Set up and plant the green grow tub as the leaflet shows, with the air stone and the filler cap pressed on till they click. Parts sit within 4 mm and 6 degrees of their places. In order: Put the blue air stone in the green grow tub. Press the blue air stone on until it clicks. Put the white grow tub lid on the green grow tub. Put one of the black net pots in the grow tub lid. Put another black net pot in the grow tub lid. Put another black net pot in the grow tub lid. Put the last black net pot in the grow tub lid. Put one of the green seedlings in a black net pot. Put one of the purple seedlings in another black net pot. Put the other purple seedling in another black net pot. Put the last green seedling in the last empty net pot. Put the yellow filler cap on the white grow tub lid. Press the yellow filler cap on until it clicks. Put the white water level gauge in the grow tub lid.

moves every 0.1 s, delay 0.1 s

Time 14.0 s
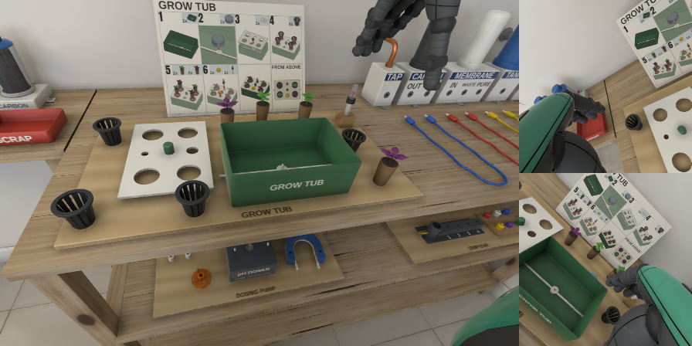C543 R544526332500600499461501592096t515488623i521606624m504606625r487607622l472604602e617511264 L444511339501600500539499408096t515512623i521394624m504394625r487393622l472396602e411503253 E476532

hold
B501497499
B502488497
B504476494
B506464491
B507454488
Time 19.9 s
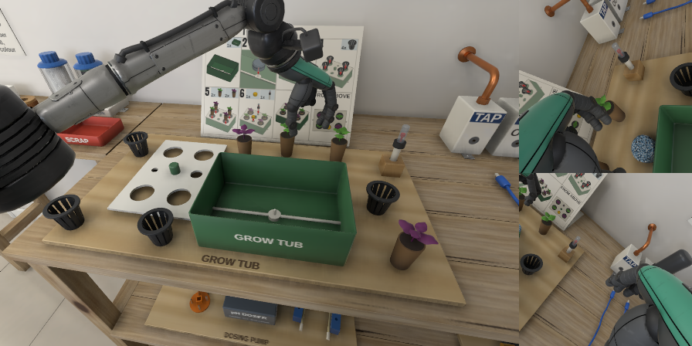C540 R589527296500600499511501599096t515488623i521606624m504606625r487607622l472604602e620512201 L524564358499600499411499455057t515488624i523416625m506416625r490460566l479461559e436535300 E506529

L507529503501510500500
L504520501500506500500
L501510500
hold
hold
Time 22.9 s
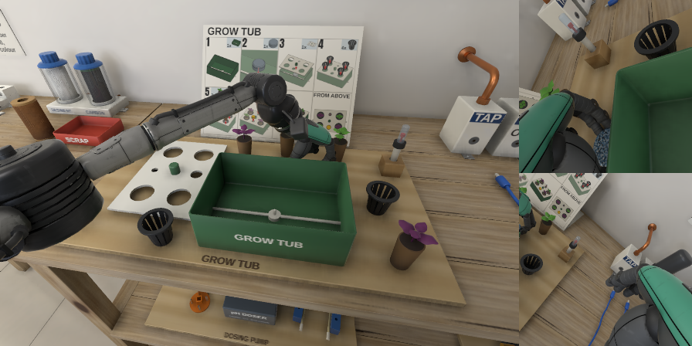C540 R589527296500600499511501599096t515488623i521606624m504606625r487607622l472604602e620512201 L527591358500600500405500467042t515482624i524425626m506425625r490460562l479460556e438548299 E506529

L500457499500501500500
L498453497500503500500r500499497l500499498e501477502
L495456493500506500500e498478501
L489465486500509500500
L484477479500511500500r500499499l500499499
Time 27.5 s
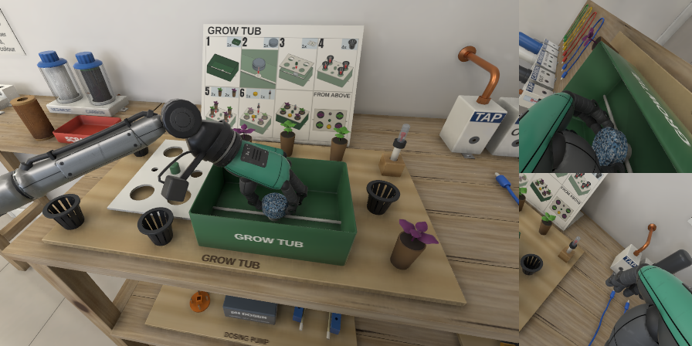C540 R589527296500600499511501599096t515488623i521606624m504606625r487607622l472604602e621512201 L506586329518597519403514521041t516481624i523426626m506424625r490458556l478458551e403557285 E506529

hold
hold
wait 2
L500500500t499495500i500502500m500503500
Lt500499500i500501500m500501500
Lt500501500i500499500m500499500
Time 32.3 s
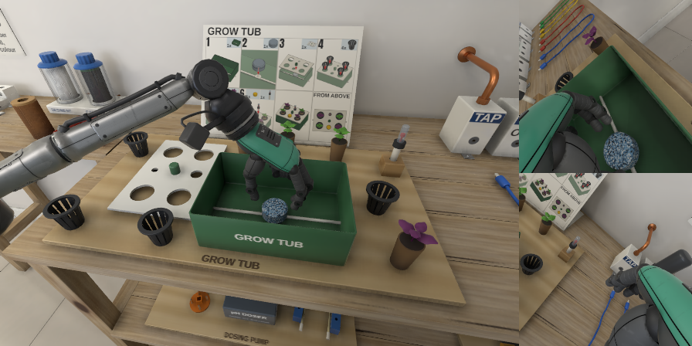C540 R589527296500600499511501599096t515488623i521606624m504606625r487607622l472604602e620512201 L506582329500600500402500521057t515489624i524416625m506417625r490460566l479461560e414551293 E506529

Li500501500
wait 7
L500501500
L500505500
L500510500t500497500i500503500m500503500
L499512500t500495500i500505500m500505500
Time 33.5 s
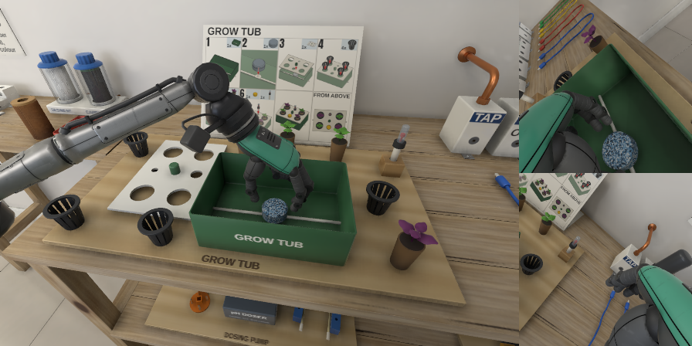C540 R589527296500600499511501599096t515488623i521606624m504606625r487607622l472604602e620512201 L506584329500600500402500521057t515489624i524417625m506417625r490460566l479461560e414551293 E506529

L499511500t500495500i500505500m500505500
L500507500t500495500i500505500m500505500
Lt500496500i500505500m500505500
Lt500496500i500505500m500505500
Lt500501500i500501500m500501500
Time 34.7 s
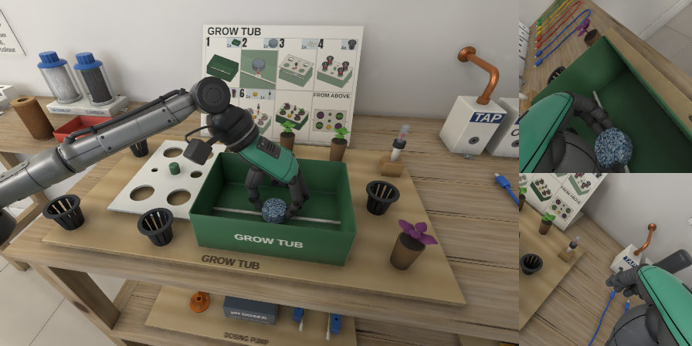C540 R589527296500600499511501599096t515488623i521606624m504606625r487607622l472604602e620512201 L506587329500600500402500521043t515482624i524425625m506424625r490460562l479461556e413553292 E506529

L500496500
hold
hold
hold
Li500502500
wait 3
L499501499t501497500
hold
hold
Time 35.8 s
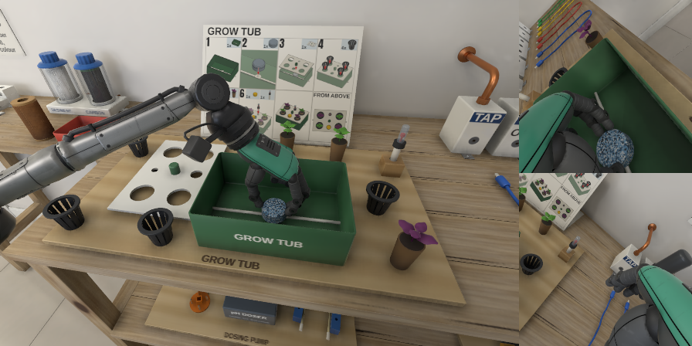C540 R589527296500600499511501599096t515488623i521606624m504606625r487607622l472604602e620512201 L506586329500600500402500521041t515481624i524426625m506425625r490459561l479460555e413553292 E506529

L500502500
L500503500
L500504500t500499500i500501500m500501500
L499505500t500501500i500499500m500499500
Lt500501500i500498500m500498500
Lt500501500i500498500m500498500
L500500500t500502500i500498500m500498500
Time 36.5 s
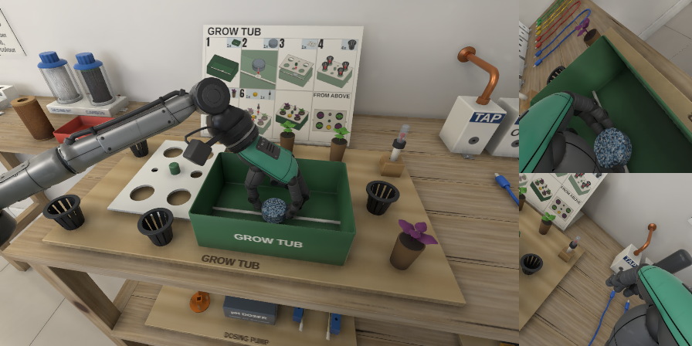C540 R589527296500600499511501599096t515488623i521606624m504606625r487607622l472604602e620512201 L506588329500600500402500521044t515483624i524424625m506424625r490459561l479460555e413553292 E506529

Lt500504500i500496500m500496500
hold
Lr500500502l500500502
Lr500501503
Li500499500r500501503
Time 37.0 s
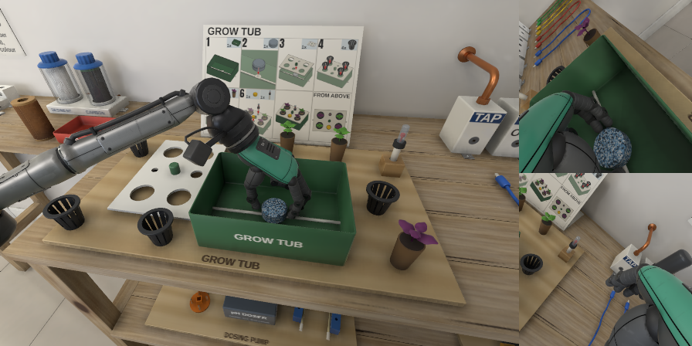C540 R589527296500600499511501599096t515488623i521606624m504606625r487607622l472604602e620512201 L506588329500600500402500521052t515487624i524420625m506419625r490459561l479460555e413553292 E506529

L499494500500499500500r500500502l500500502
L499485500500497500500r500500502
L495475503500493500500t500495500i500505500m500505500l501501502
L489469506500488500500m500510500
L483469510500484500500t500495500i500505500m500505500
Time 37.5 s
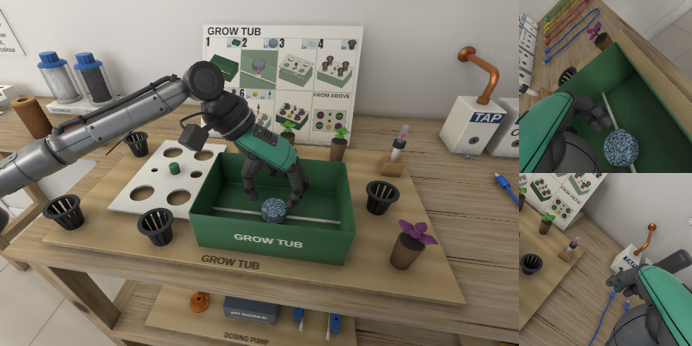C540 R589527296500600499511501599096t515488623i521606624m504606625r487607622l472604602e620512201 L505582330500600500401500516051t515486624i524420625m506420625r490460566l479460559e412551292 E506529

L478474513500482500500t500496500i500505500m500504500e482485493
L476481514500482500500t500497500i500505500m500502500
L475487515500482500500t500497500
L475490515500482500500t500499500i499500500
L475493514500482500500t500496500i499501500m500502500r500499498l500500498
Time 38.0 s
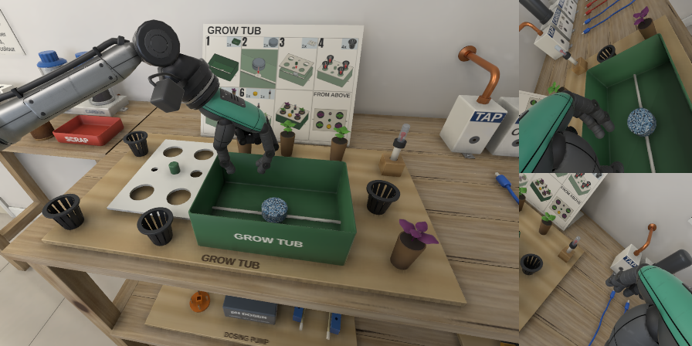C540 R589527296500600499511501599096t515488623i521606624m504606625r487607622l472604602e620512201 L494570337500600500401500484037t515480624i524428625m506428625r490460566l479461559e404545288 E506529

L475495514500482500500t500501500i499500500m500499500r500499500l500500501
L475497514500482500500t500497500i500502500m500501500r500500499l500500499
L476498514500482500500t500499500i501500500m500499500r500500501l500500501
L476499514500482501500t500499500
L476499515501482501500i500499500
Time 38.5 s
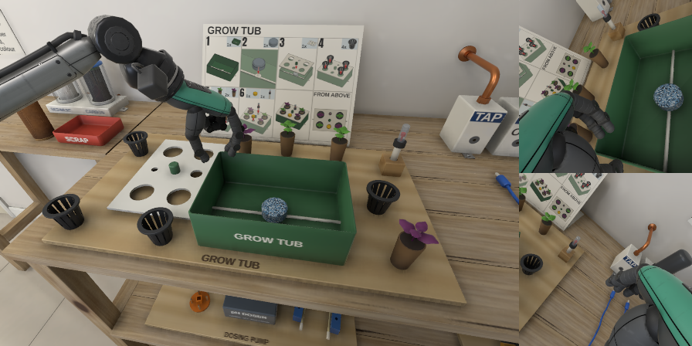C540 R589527296500600499511501599096t515488623i521606624m504606625r487607622l472604602e620512201 L480567344500600499412500452033t515477624i524429625m506429625r490460565l479461559e396543283 E506529

L475500515501482500500e490494491
L475500515500482500500
L474501515500482500500
L473503515500482500500
L472505516500482500500
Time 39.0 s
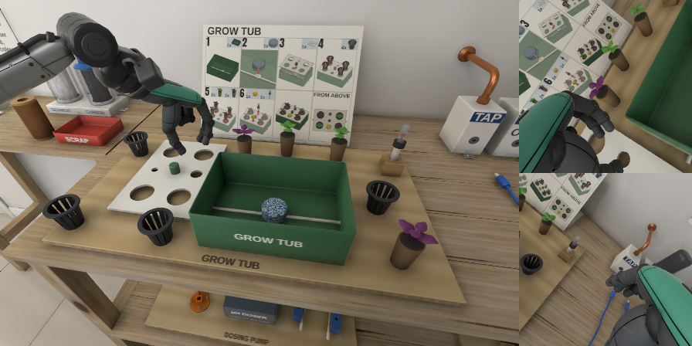C540 R589527296500600499511501599096t515488623i521606624m504606625r487607622l472604602e620512201 L466568354500600500435500424034t515478624i524429625m506428625r490460566l479461559e391541279 E506529

L471508517501482501500
L470513518501482501500
L475517514500485500500
L484518509500490500500
L493514504501495501500
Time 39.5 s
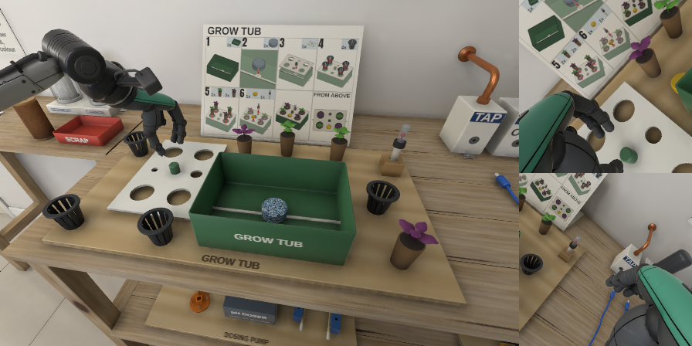C540 R589527296500600499511501599096t515488623i521606624m504606625r487607622l472604602e621512201 L451574362500600499461500408034t515478624i524429625m506428625r490460566l479461559e389542276 E506529

L498507501
L500501500500500500500
hold
hold
L502506498
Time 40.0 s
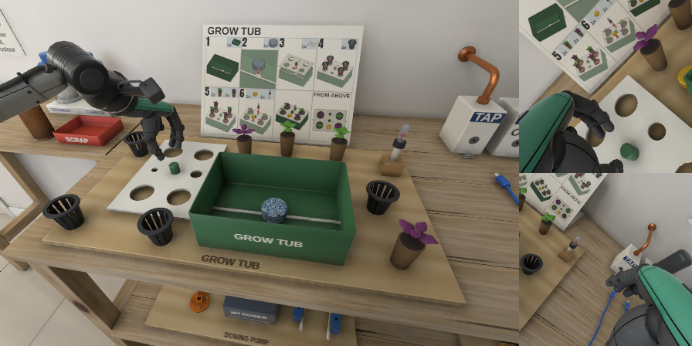C540 R589527296500600499511501599096t515488623i521606624m504606625r487607622l472604602e620512201 L450577363500600500464500407034t515478624i524429625m506428625r490460566l479461559e388543275 E506529

L503514497
L503519497
L501519498t500498500i500502500m500502500
L500516499t500496500i500504500m500504500e498502497
L500513499t500496500i500504500m500504500e499499499
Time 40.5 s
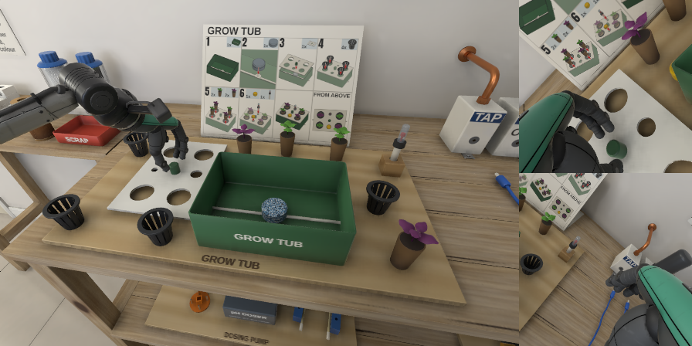C540 R589527296500600499511501599096t515488623i521606624m504606625r487607622l472604602e620512201 L451584362500600500464500407034t515477624i524429625m506429625r490460566l479461559e388546274 E506529

L500507500t500496500i500504500m500504500e499500499
Lt500497500i500504500m500504500
Lt500497500i500504500m500504500
Lt500497500i500504500m500504500
Lt500496500i500504500m500504500
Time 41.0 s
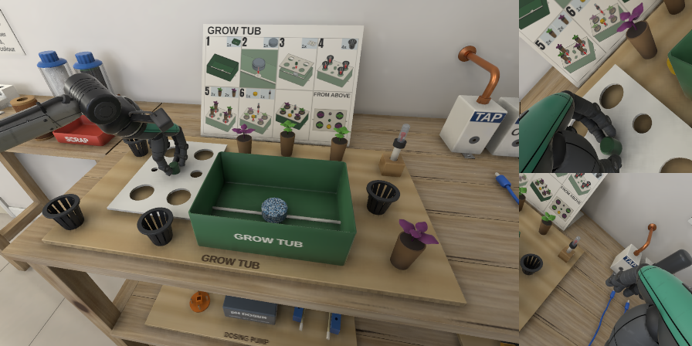C540 R589527296500600499511501599096t515488623i521606624m504606625r487607622l472604602e620512201 L451588362500600500464500407020t515471624i524436625m506436625r490460566l479461559e387546274 E506529

Lt500496500i500504500m500500501
Lt500501500m500499500
Lt500497499i500501499m500502499
L500498500t501492498i499503499m500505498r500500497l500500498
L500490500t500495499i500501499m500503499
L500479500t500495498i499502499l500500497
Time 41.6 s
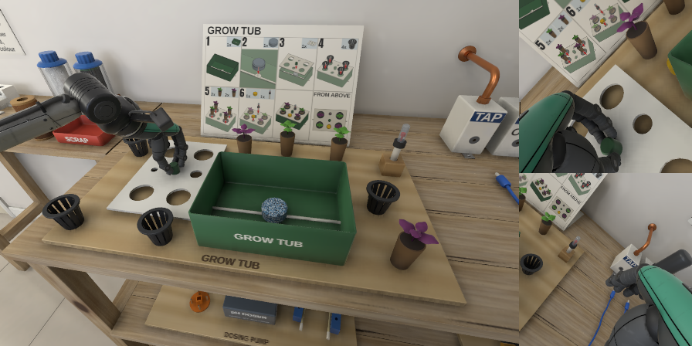C540 R589527296500600499511501599096t515488623i521606624m504606625r487607622l472604602e620512201 L451587362500600500464500407016t515469624i524438625m506437625r490459564l479461558e387546274 E506529

L500465500t500494498i499503499m500503499r500500497
L501455499500501500500t500493498i499504499l501499498
L504453498500506500500t501492498m500504498r500500497l501499498
L507456496500511500500t501491498i500505499m500505498r500500497l501499498
L512465493500515500500t501490498l500500498
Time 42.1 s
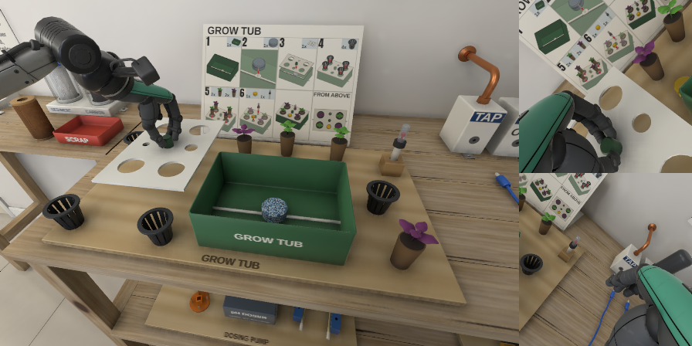C540 R589527296500600499511501599096t515488623i521606624m504606625r487607622l472604602e620512201 L452567361500600500459500409015t515468624i523439625m506438625r491460560l479460555e389541276 E506529

L517474490500518500500m500505498r499499497l500500498
L521483487500519500500t500490497i499505498m499506498l500500498e505494505
L523489486500519500500e505495505
L523496486500519500500
L522500487499519500500i499505499m500506498r500499499l500499499
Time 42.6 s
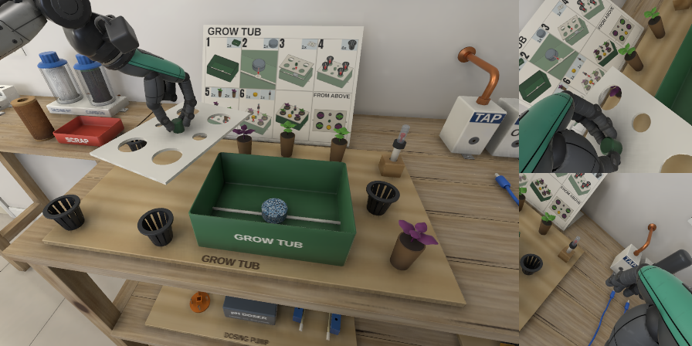C540 R589527296500600499511501599096t515488623i521606624m504606625r487607622l472604602e620512201 L462557355500600500431500428015t515468624i524439625m506438625r490459557l479459552e391538279 E506529

L522501487499518500500
L521502487500518499500
L521502487500519499500
L521502488500519500500
L521502488499518500500
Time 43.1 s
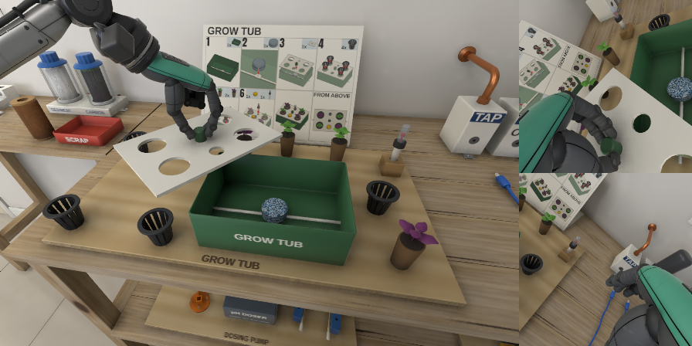C540 R589527296500600499511501599096t515488623i521606624m504606625r487607622l472604602e620512201 L473558349500600500412500453015t515468624i524439625m506438625r490458556l478458551e396540283 E506529

L521503487499518500500
L521502487500519500500
L521502487500519500500
L522502487500518500500e515500510
L523502487500518500500e516499510
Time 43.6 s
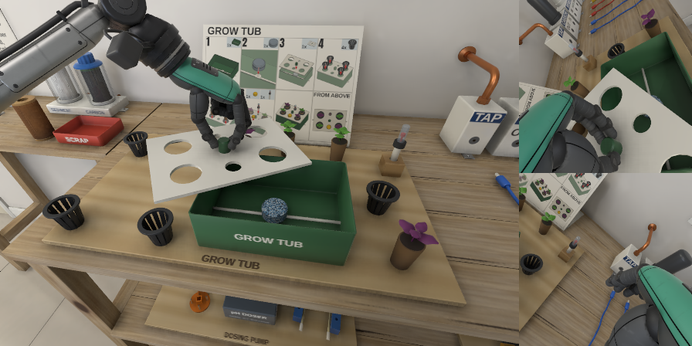C540 R589527296500600499511501599096t515488623i521606624m504606625r487607622l472604602e620512201 L485560341500600500401500489015t515468624i524439625m506438625r490458556l478458551e403542288 E506529

L523502486500518500500
L524503485500519500500
L526503484500519500500
L528503483500518500500
L526503485499514500500
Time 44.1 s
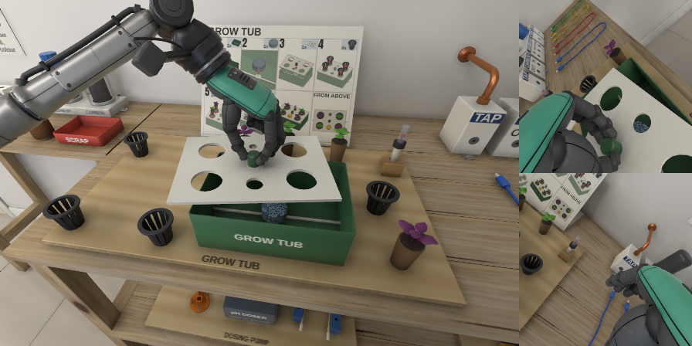C540 R589527296500600499511501599096t515488623i521606624m504606625r487607622l472604602e621512201 L497562334500600500402500520015t515468624i524439625m506438625r490458556l478458551e413543293 E506529

L520502488499510500500
L511501493500505500500
hold
hold
hold
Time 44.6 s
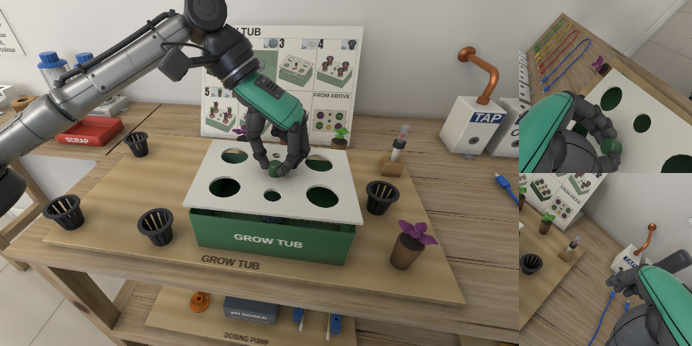C540 R589527296500600499511501599096t515488623i521606624m504606625r487607622l472604602e620512201 L505563329500600500407500536015t515468624i524439625m506438625r490458556l478458551e420544296 E506529

hold
hold
L500500499500501499500
L500501499500502498500
L500502499500503498500
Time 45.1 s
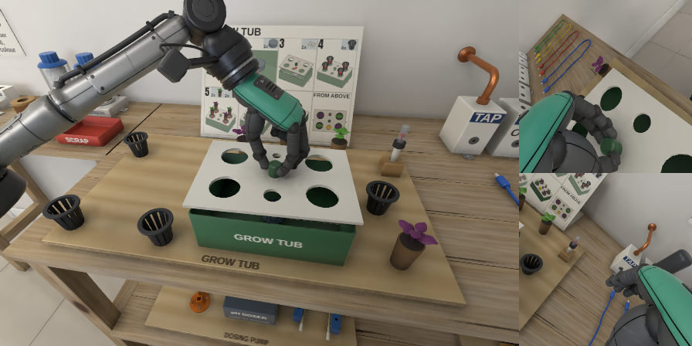C540 R589527296500600499511501599096t515488623i521606624m504606625r487607622l472604602e620512201 L505564329501600500407501536015t515468624i524439625m506438625r490458556l478458551e419544296 E506529

L500502499499503498500
L500502499499503498500
L500502499
L500503499500501499500
L500505500
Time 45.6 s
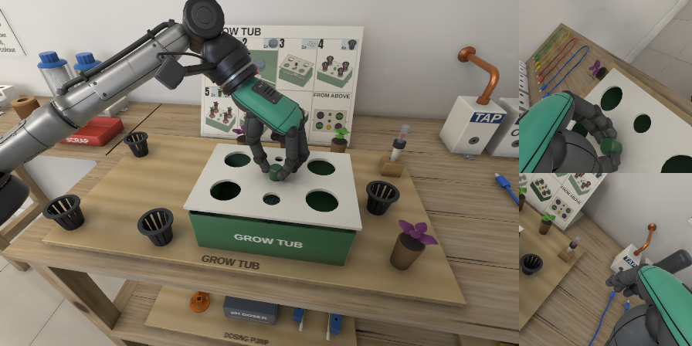C540 R589527296500600499511501599096t515488623i521606624m504606625r487607622l472604602e620512201 L505565329504600499409504540015t515468624i524439625m506438625r490458556l478458551e419546296 E506529

L500505500
L500506500t500493498i499504499m500504498r500499500e497499499
L500505499t500498499i500501499m500502499
L500502499t500501500i500499500m500499500r500501500
Lt500501500i500498500r500501500
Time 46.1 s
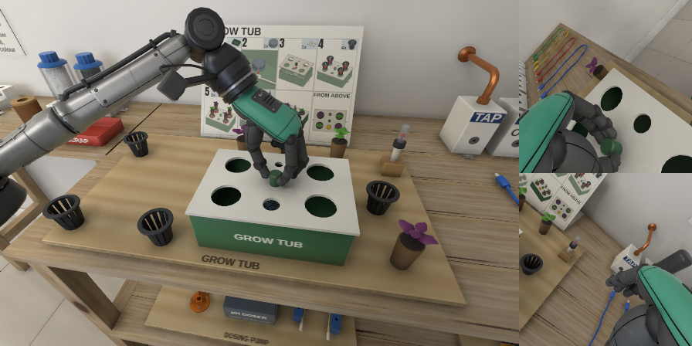C540 R589527296500600499511501599096t515488623i521606624m504606625r487607622l472604602e620512201 L506568329504600499409504541016t515469624i524439625m506438625r490457556l478458551e418546296 E506529

L500500500t500501500i500498500m500498500
Lt500502500i500497500m500497500
Lt500506500i500493500m500494500r500500501l500501501
Lt500506500i500493500m500494500r500502503
Lt500504500r500501506l501502505
L499498499r500501504l501501504
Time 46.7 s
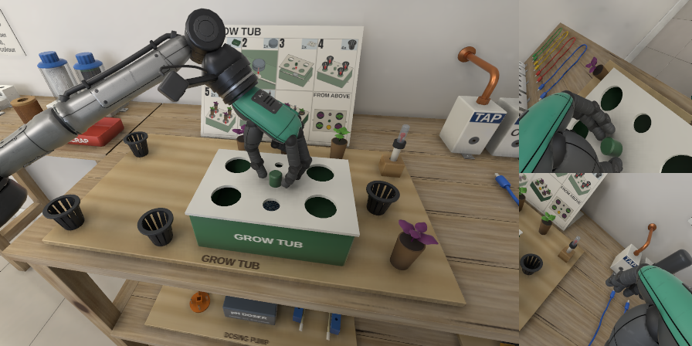C540 R589527296500600499511501599096t515488623i521606624m504606625r487607622l472604602e620512201 L506568329504600499409504540030t515476624i524431625m506431625r490460558l478459552e418546296 E506529

L498490499500498500500r500500503
L495481499500495500500t500503500i500497500m500498500r500500502l501501503
L485479497500490500500t500508500i500492500m500492500r500500502
L475482494500486500500t500513500i500487500m500487500r500500502l500501502
L470491492500484500500t500516500i500485500m500485500r500500502l500500502
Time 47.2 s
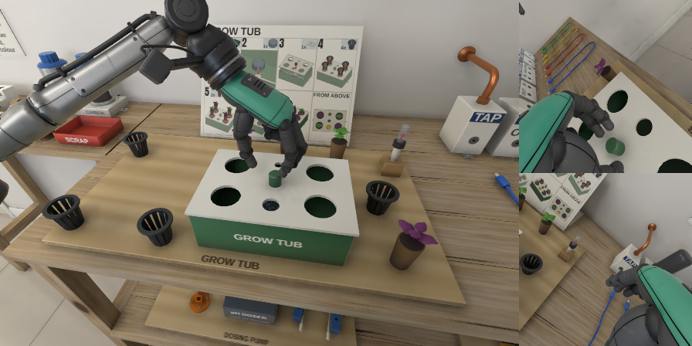C540 R589527296500600499511501599096t515488623i521606624m504606625r487607622l472604602e620512201 L501561328504600499405504531042t515481624i524424625m506425626r490460563l479461558e415544294 E506529

L468500492500483500500t500511500r500500502
L469505493500482500500
L470505493499482500500
L471504493499482500500e468496473
L471504493500482501500
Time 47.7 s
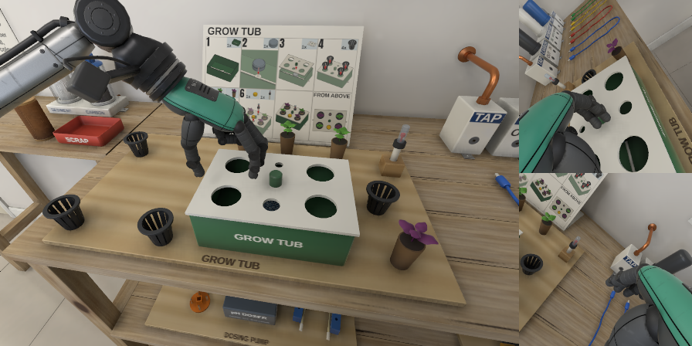C540 R589527296500600499511501599096t515488623i521606624m504606625r487607622l472604602e621512201 L485562324504600500400504498068t515494624i524412625m506412626r490460566l479461559e396545283 E506529

L471504493500482501500
L471504493499482500500
L470505493499482500500
L469505492500482500500
L467508492500482500500
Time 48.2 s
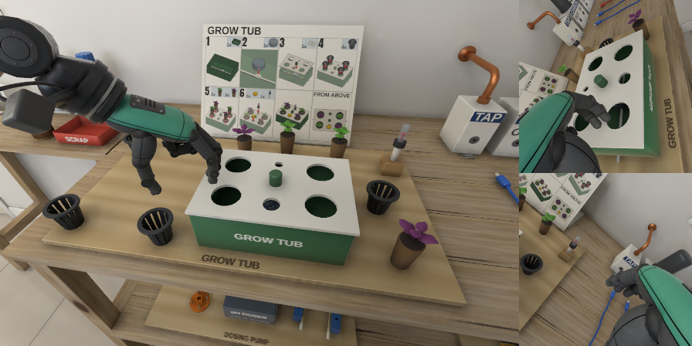C540 R589527296500600499511501599096t515488623i521606624m504606625r487607622l472604602e620512201 L469564321503600501406504465068t515495624i524412625m506412626r490460566l479461559e382542267 E506529

L467511492500483500500
L475515494500488501500
L486515496500493501500
L494510499500496500500
hold
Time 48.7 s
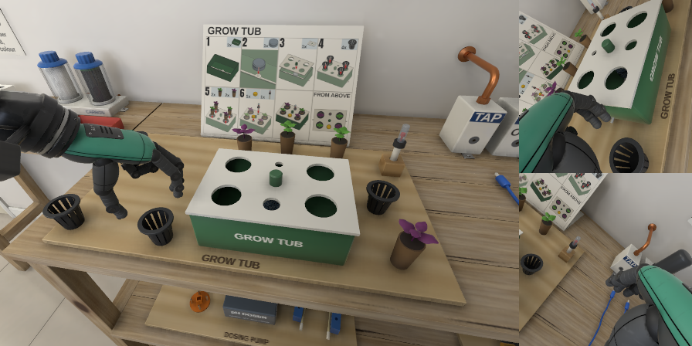C540 R589527296500600499511501599096t515488623i521606624m504606625r487607622l472604602e621512201 L456571318503600502417504444068t515495624i524412625m506412626r490460566l479461559e373539249 E506529

hold
hold
hold
L498507500499501500500
L497515501
L497519501
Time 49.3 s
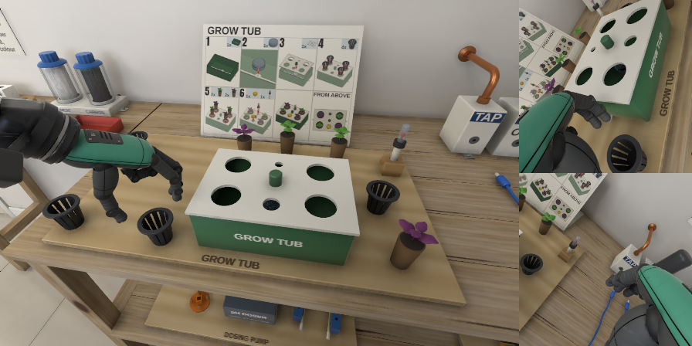C540 R589527296500600499511501599096t515488623i521606624m504606625r487607622l472604602e620512201 L456572318503600502417503444068t515495624i524412625m506412626r490460566l479461559e373539248 E506529

L498519500t500495500i500503500m500503500
L499517500t500493500i500506500m500505500
L500513500m500505500
L500507500t500495500i500506500m500505500
Lt500496500i500505500m500505500
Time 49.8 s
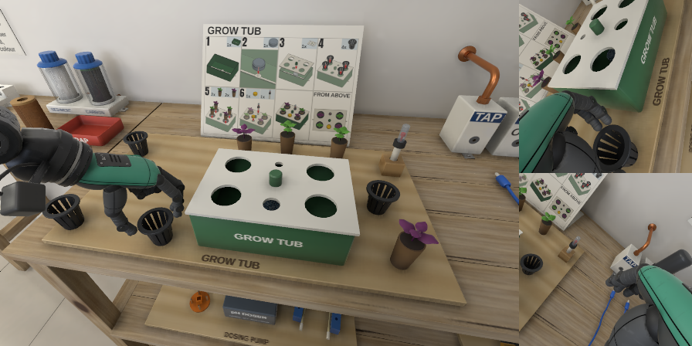C540 R589527296500600499511501599096t515488623i521606624m504606625r487607622l472604602e620512201 L455582319503600501417503445056t515488624i524417625m506417626r490460566l479461559e373539247 E506529

Lt500496500i500505500m500505500
Lt500499500i500501500m500501499
Lt501494500i499502500m500502499r500499498l500499498
Li499501500m500501499r500500497l500500497
Lt500493500i500502500m500502500
Li500503500m500503500r500500497l501500498
L500499500r500500497l501499498
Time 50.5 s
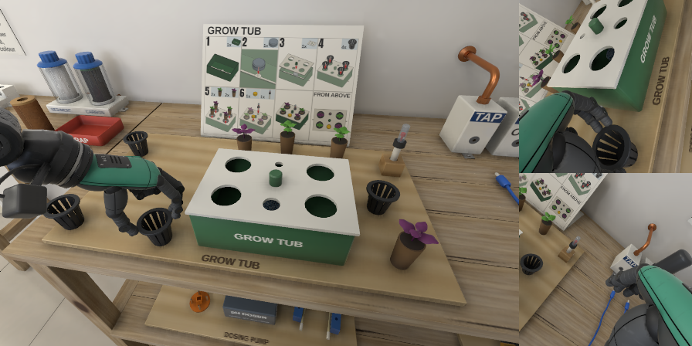C540 R589527296500600499511501599096t515488623i521606624m504606625r487607622l472604602e620512201 L455582319503600501417503444052t515487625i524420625m506419625r490460563l479461557e373539247 E506529

L500491500
L500480500r500499498l500499498
L502467500
L505458500
L513457500
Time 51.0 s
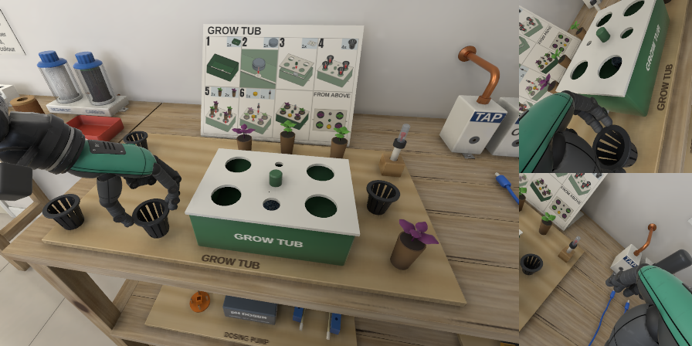C540 R589527296500600499511501599096t515488623i521606624m504606625r487607622l472604602e621512201 L455574319503600502417503444052t515487625i524420625m506419625r491459560l479460554e373539248 E506529

L523461500e510497528
L535472499e516499537
L545483499e521502542
L551493498e527504545
L554497498e530501543
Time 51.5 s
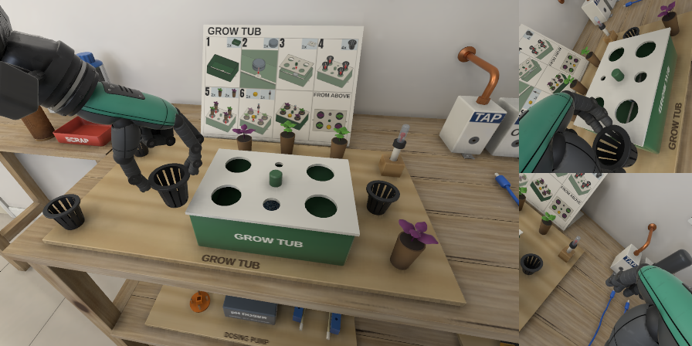C540 R589527296500600499511501599096t515488623i521606624m504606625r487607622l472604602e621512201 L470557318503600501417503445052t515487625i524420625m506419625r491459559l479460554e380539264 E506529

L555501498
L555500498
L554500498
L554500498
L553501498e542494527
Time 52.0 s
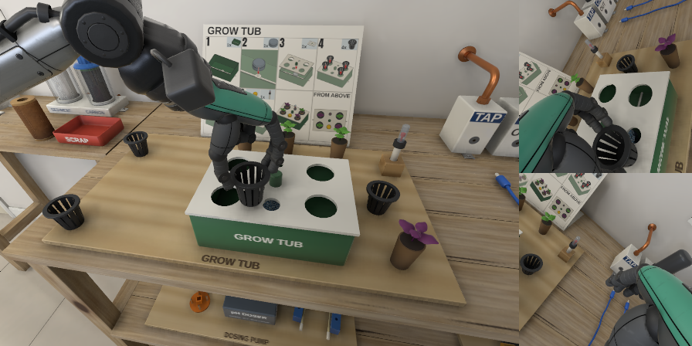C540 R589527296500600499511501599096t515488623i521606624m504606625r487607622l472604602e620512201 L499557317502600501417502445052t515487625i524420625m506419625r491459559l479460554e399539286 E506529

L549501498
L538500499
L526500499
L512501500
L503500500
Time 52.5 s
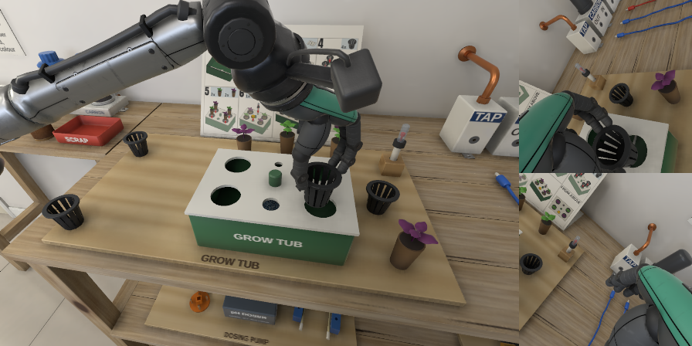C540 R589527296500600499511501599096t515488623i521606624m504606625r487607622l472604602e620512201 L521557315502600501417502445052t515487625i524420625m506419625r491459559l479460554e419537296 E506529

hold
hold
L500503499499500500500
L500507499
L500512499499500500500
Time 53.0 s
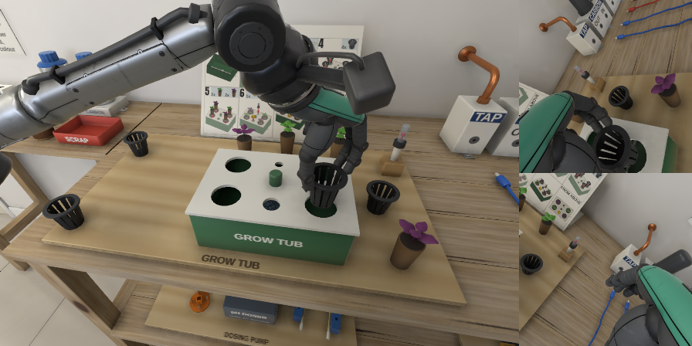C540 R589527296500600499511501599096t515488623i521606624m504606625r487607622l472604602e620512201 L522557315503600501417502444052t515487625i524420625m506419625r491459559l479460554e419537296 E506529

L500515500
L500517500
L500517499
L499515499
L499511500t501496500m500502500
